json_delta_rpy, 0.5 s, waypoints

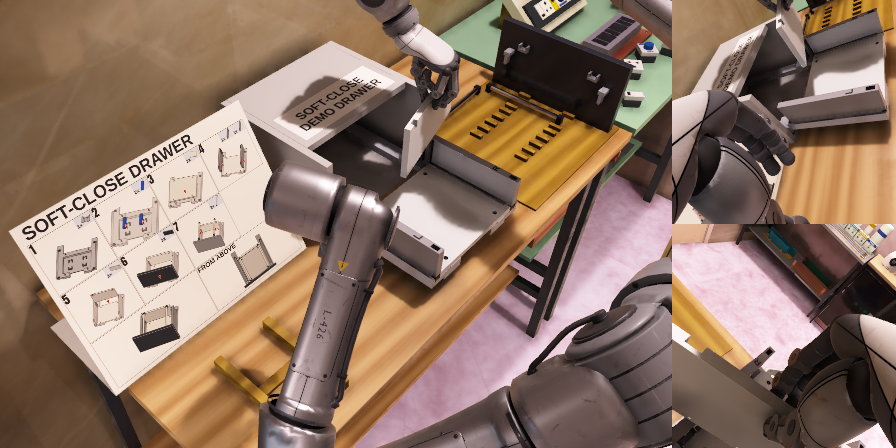R 636 -227 247, -1 -1 -100, -96 -27 1, 7, tips 17 38 134, 25 61 135, 7 61 136, -11 47 60. L 503 194 263, 0 0 -100, -56 83 0, 46, tips 13 -20 134, 25 -82 136, 6 -82 135, -11 -82 131. Base. Camera 66 667 976, 47 -52 -71, -74 -67 0

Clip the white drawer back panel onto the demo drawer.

{"right": {"position": {"x": 25.7, "y": 71.1, "z": -14.2}, "rotation": {"roll": 0.3, "pitch": -0.2, "yaw": -13.9}, "grip": 0.00, "thumb": {"thumb_x": 2.1, "thumb_y": 20.4, "thumb_z": -7.7}, "index": {"index_x": -1.9, "index_y": -9.3, "index_z": -3.5}, "middle": {"middle_x": -1.2, "middle_y": -10.4, "middle_z": -5.1}, "ring": {"ring_x": 0.0, "ring_y": -0.5, "ring_z": -0.1}}, "left": {"position": {"x": 0.0, "y": 1.1, "z": -0.1}, "thumb": {"thumb_x": 0.3, "thumb_y": 0.2, "thumb_z": 0.0}, "index": {"index_x": 0.0, "index_y": -0.4, "index_z": 0.0}, "ring": {"ring_x": 0.0, "ring_y": 0.1, "ring_z": 0.0}}, "base": {"forward": 0.0, "left": 0.1, "turn_left": 0.0}}
